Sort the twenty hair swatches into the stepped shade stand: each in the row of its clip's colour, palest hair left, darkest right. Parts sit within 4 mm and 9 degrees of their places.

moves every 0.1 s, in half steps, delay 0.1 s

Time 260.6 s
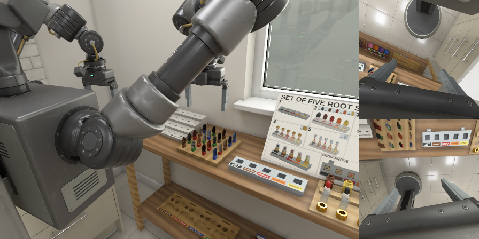C524 R518569422500600500589500454110e532492361 L429568436500600500411500546110e372483464

hold
R500496500 L500496500
R500486500e500486500 L500486500e500486500
R500472500e500472500 L500472500e500472500
R498458499e500458500 L498458499e500458500
R498448499e497452498 L498448499e497452498
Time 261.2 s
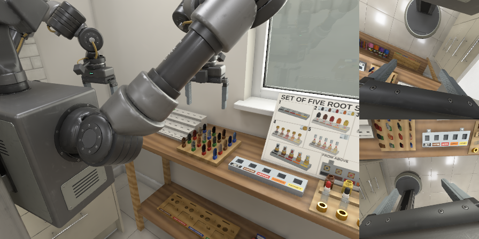C524 R518565422500600500589500454110e532488361 L429564436500600500411500546110e372478464

R500442500e497448498 L500442500e495450497
R500448500e498452499 L500448500e498452499
R500454500e500454500 L500454500e500454500
R500456500e500454500 L500456500e500454500
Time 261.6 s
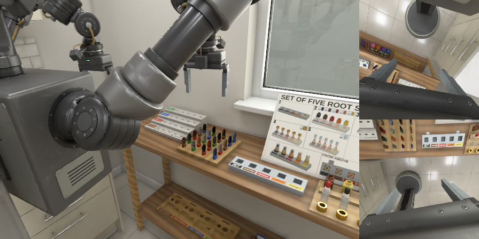C524 R518554422500600500589500454110e532478361 L429554436500600500411500546110e372468463

R500454500e500454500 L500456500e500454500
R498456499e500456500 L500456500e500456500
R498456499e500456500 L500456500e500456500
R500454500e500456500 L500454500e500456500
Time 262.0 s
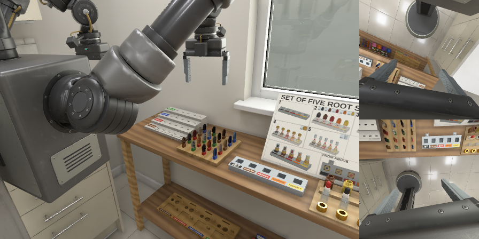C524 R518547422500600500589500454110e532471361 L429546436500600500411500546110e372462463

R500456500e502456501 L500456500e500456500
R500458500e502456501 L500456500e500456500
R500456500e500456500 L498456499e500456500
R500458500e502456501 L498460499e501458503
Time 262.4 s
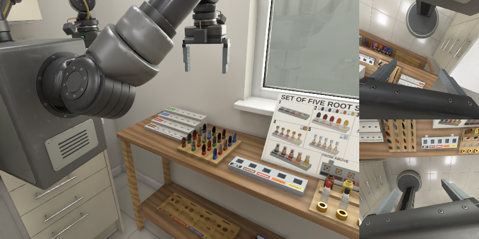C524 R518538422500600500589500454110e532462361 L429537436500600500411500546110e372453463

R499470502e505462503 L498470499e506462506
R497484501e505478503 L499484502
R500496500
hold
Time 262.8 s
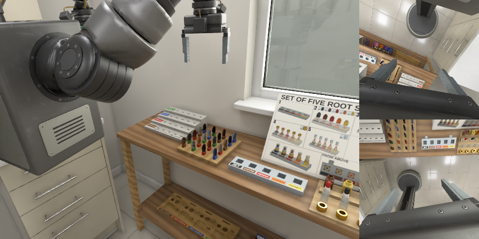C524 R518532422500600500589500454110e532455361 L429531436500600500411500546110e372445464

hold
hold
hold
B502500495
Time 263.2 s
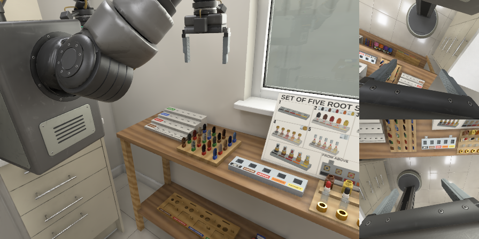C524 R518532422500600500589500454110e532455361 L429531436500600500411500546110e372446464

L500500500 B506500485
B512500472
R504502500 B517499459
L506500502 B523499447
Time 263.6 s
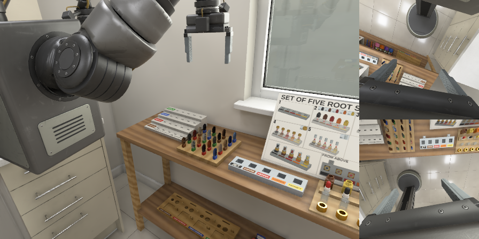C524 R521531420500600500587500451110e533455358 L432531437500600500413500549110e377446467

R506502499 L507500500 B526499438
R504500498 B530498430
B532498423
B534497420
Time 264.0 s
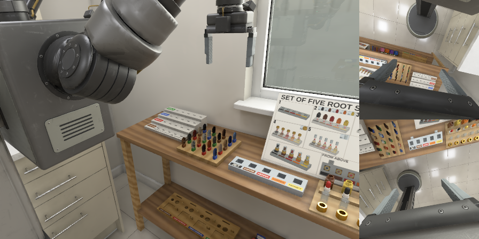C524 R535532406500600500577500437110e536455343 L450531439500600500422500563110e401446477

B535497419
B534497421
B533498424
B530498429
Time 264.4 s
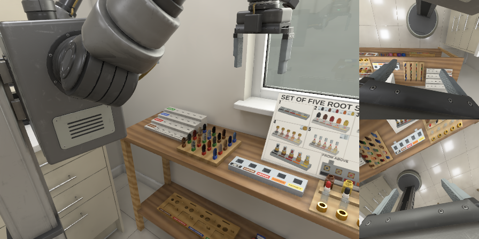C524 R549532385500600500561500421110e535455324 L474531436500600500439500579110e434446485

B527498436
B523498444
B519499455
B514499470
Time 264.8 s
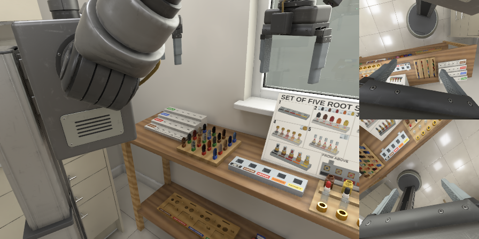C524 R556532366500600500545500411110e531455308 L492531430500600500455500589110e463446486

R498498503 L496500502 B508499482
hold
R495498504
L494498501
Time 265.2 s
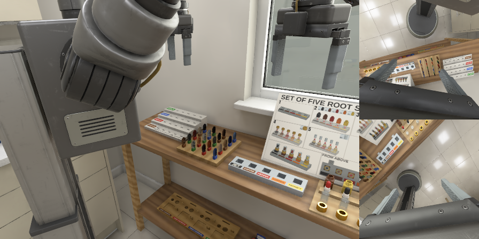C524 R559532360500600500539500408110e530455304 L499531427500600500460500592110e472446485

hold
R503500499
hold
hold
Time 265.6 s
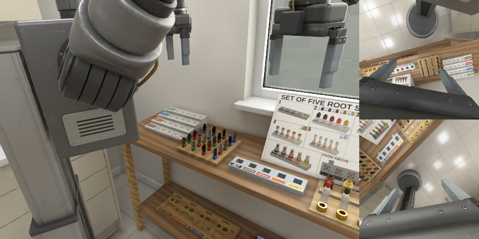C524 R558532360500600500539500408110e530455304 L498531427500600500460500592110e472446485

hold
hold
L501512510500486500460 B500500500
L505526522500468500460
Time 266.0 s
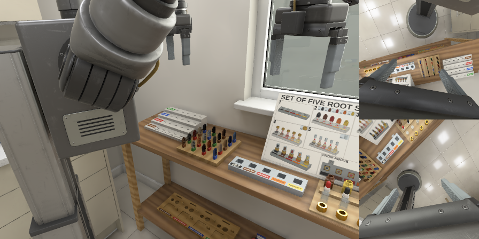C524 R558532360500600500539500408110e530455304 L498531427500600500460500592110e472446485

L509538534500450500460
L511546542500438500460
L512554548500432500460
L510558551500430500460
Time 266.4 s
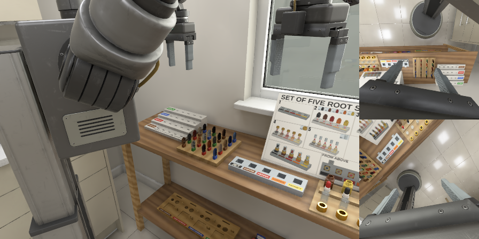C524 R558532360500600500539500408110e530455304 L499538433500600500435500576075e475450490

L512560552500430500465e516538541
L511560554500430500500e513538539
L513560554501430498500
L511560554501430498500
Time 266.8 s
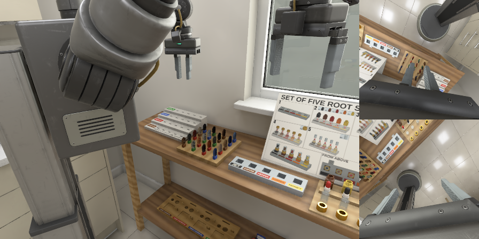C524 R558532360500600500539500408110e530455304 L502551445499600500405500531025e479460500

L512560552500430500500
L512562555500430500500
L513562554500430500500
L513560554501430498500e504544538
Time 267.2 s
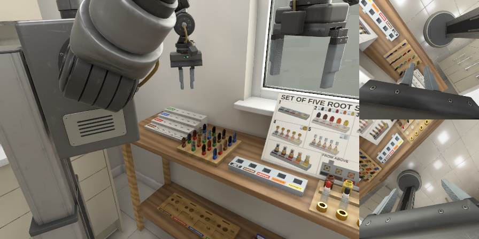C524 R558532360500600500539500408110e530455304 L504562454499600500401499489025e481468506

L512560552501430498500e501544539
L512560555501430498500e501546536
L511560554500432500500e498548537
L512560555500432500500e496550536
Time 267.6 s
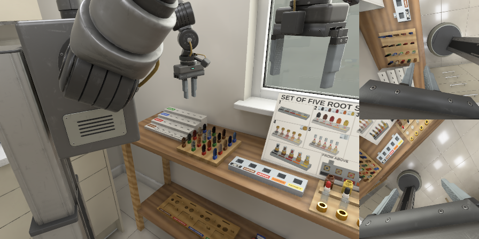C524 R558532360500600500539500408110e530455304 L507574465500600500417500444025e482477514

L512560555500430500500
L512558555501430498500
L514558556501430498500
L513556558500432500500
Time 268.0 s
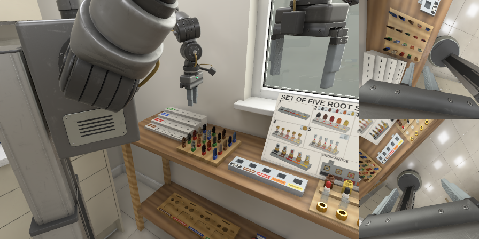C524 R558532360500600500539500408110e530455304 L510587477500600500458500409025e481490523

L513554558500430500500
L513554561500430500500
L515550562501430498500e484538525
L516548565501430498500
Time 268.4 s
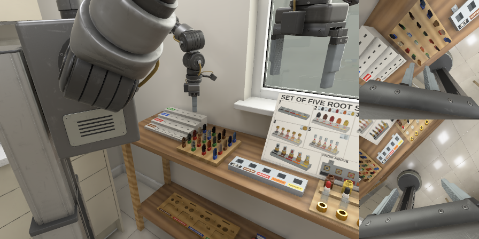C524 R558532360500600500539500408110e530455304 L512597487500600500498500400025e478498528

L516544565501430498500
L513544561500430500500
L512542555500432500500
L510544547500434500500
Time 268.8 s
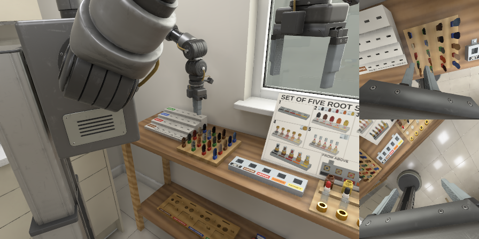C524 R558532360500600500539500408110e530455304 L515606500500600500545500411025e475506533

L507542533501446498500
L506536520501462498500
L502526511
L501520506502494501500
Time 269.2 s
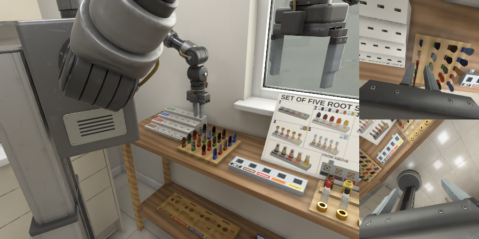C524 R558532360500600500539500408110e530455304 L517615507500600500575500434025e473513535

L501512503
L500508500500500500500
hold
hold
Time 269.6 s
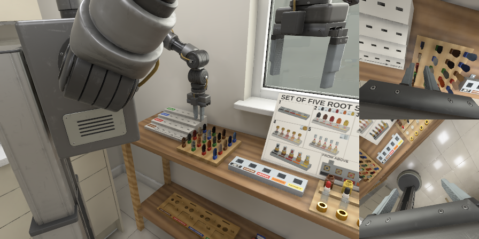C524 R558532360500600500539500408110e530455304 L517617508500600500577500436025e474515535

hold
L503528502e508514495
L505558503e515534491
L505588503e516554486
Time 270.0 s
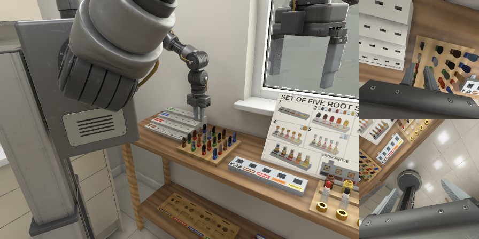C524 R558532360500600500539500408110e530455304 L517621508500600500577500436025e474516535

L502594504
L499578502
L498554499
L500530500
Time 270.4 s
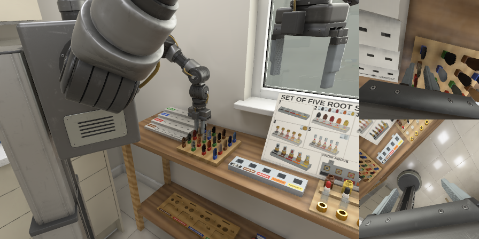C524 R558532360500600500539500408110e529456304 L518637508500600500577500436025e477527532

L500518500
L500508500
hold
hold
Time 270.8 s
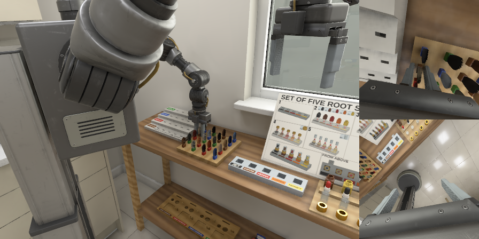C524 R558532360500600500539500408110e529456304 L518641508500600500577500436025e477531531

L500498500500500500475
L500500500
hold
hold
hold
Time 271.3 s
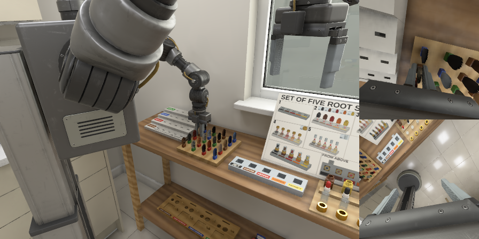C524 R558532360500600500539500408110e529456304 L518641508500600500577500436012e477531531

hold
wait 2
L500476500
L497452501
L495422504500512500500
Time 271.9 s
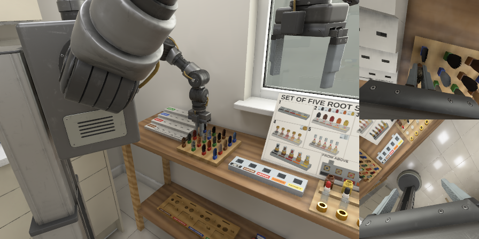C524 R558532360500600500539500408110e529456304 L518638508500600500577500436011e477530531

L484414506500524500500
L464422520500540500500
L436444533500550500500e434460544
L418470543499558502500e418480550
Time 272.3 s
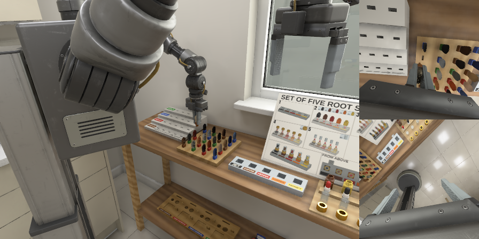C524 R558532360500600500539500408110e529456304 L513623511501600500563500422011e472519536

L412488546499558502500e413498547
Re498502499 L411498547499558502500e405508544
L412498548500558500500
L411500547500558500500
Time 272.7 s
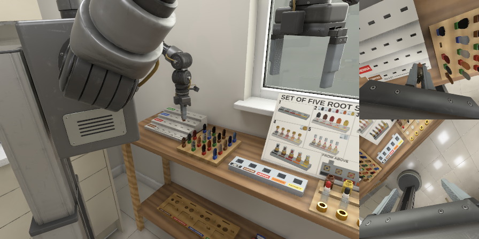C524 R558532360500600500539500408110e530455304 L496620520500600500528500404011e455517546

L409500546500558500500e395510530
L409500546500558500500e394516525
L408502548502558501500e394510518
L414504545500558500500e400506512
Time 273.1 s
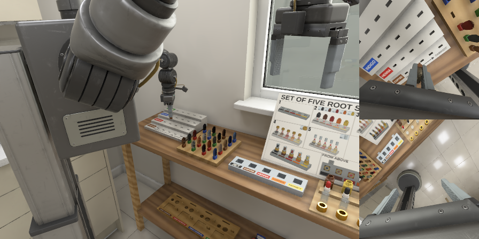C524 R558532360500600500539500408110e530455304 L478620529500600500488500401011e434519552

Re497500501 L422508540500558500500e407514505
L436510533500558500500e422514500
L450512527502556501500
L465512518502544501500
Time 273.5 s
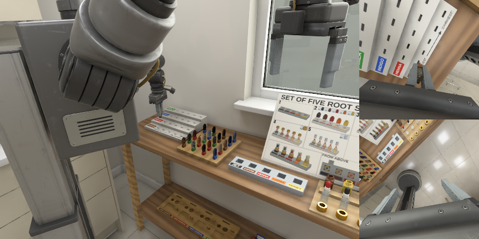C524 R558531360500600500539500408110e529455304 L464622537501600500451500413011e416521553

L479510510500530500500
L492506505500516500500
hold
hold
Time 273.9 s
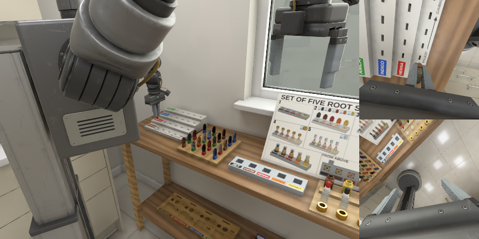C524 R558532360500600500539500408110e530455304 L460624539500600500435500424011e410522553

hold
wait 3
L499530497
L499558494500498500500
L499570494
